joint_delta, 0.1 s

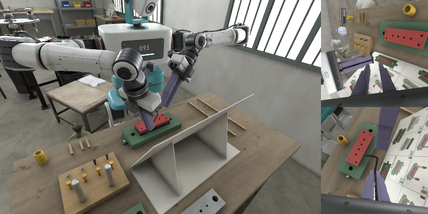R joints 108 37 -101 94 -61 81 -61, 450 -106 147, -13 27 -95, 91 42 0, 4. L joints 107 40 -92 124 88 -49 114, 418 -31 204, 29 -62 -72, -29 66 -69, 26. Torso joints 310. Base. Camera 854 -282 539, -72 39 -58, 45 89 4

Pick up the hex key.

R502501499504496498503496 L493500500504481514519500 B500500500
